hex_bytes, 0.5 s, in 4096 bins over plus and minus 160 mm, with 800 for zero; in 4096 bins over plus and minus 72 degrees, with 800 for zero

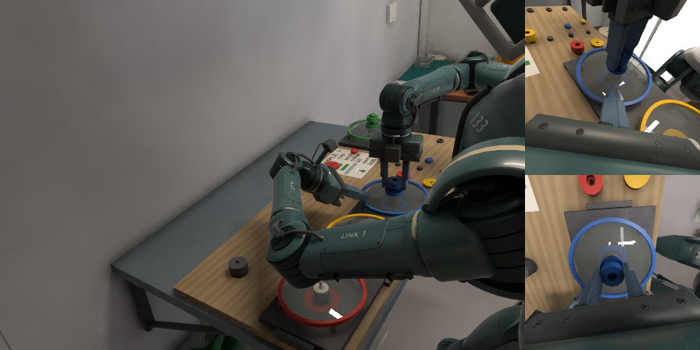R 253 537 878, 0 100 0, 90 0 -44, 34. L 175 558 866, 84 52 14, 16 1 -99, 0. Base. Camera 1478, -6 48 88, 99 12 0

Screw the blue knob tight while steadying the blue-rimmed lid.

80A80280380680CE8DFFF800800800800800800FFF800800800
